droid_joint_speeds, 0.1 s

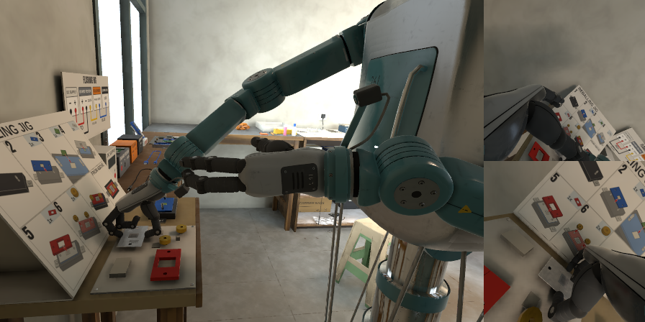R joints 64 14 -103 54 33 -36 71, 585 -102 3, 3 0 -100, 99 12 3, 29, tips 16 16 107, 16 77 108, 6 43 74. L joints -28 0 -11 136 15 -26 79, 382 103 257, 60 -80 -1, -78 -59 21, 96, tips 15 12 123, 21 -106 124, 4 -106 125. Torso joints 437. Camera 375 491 347, -4 -97 -25, -100 3 6

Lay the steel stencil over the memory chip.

[0.00, 0.00, 0.00, 0.00, 0.00, 0.00, 0.00, 0.75, -0.004, 0.016, -0.005, 0.000, 0.000, 0.000, 0.000, 0.000, 0.000, 0.00, 0.00, 0.00, 0.00, 0.00, 0.00, 0.00, 0.00, 0.000, 0.000, 0.000, 0.000, 0.000, 0.000, 0.000, 0.000, 0.000, 0.000]
